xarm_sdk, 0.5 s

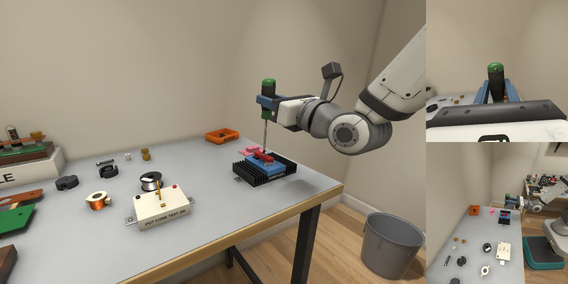R 589 -80 1029, 97 -19 13, -19 -98 0, 33. Base. Camera 270 344 1107, 74 -57 -35, -62 -78 -3
arm.set_servo_cartesian([589.4, -80.0, 1028.5, 1.2, -82.4, 167.9])
arm.set_gripper_position(252)
base.move(0.0, 0.0, 0.0)

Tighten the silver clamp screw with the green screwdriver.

arm.set_servo_cartesian([589.4, -79.9, 1026.4, -6.2, -83.1, 155.6])
arm.set_gripper_position(2)
base.move(-0.1, 0.0, 0.0)
